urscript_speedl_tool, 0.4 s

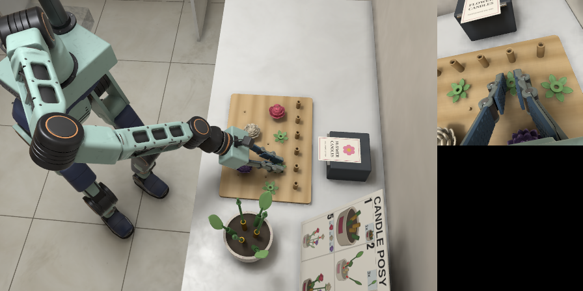R 84 1127 560, 77 64 -2, -3 0 -100, 17. Camera 1162, -6 87 48, 100 7 0

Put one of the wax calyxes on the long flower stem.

speedl(in_tool([0.019, 0.000, -0.016, 0.00, 0.00, 0.00]), a=5)
rq_move(233)
